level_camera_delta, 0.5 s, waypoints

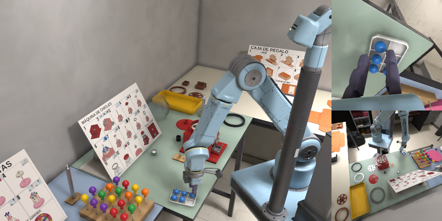R 112 865 866, 1 100 0, 22 0 -98, 28. Base. Camera 918, 0 50 86, 100 0 0

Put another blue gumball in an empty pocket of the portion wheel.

R498527502500500500500 B500500500
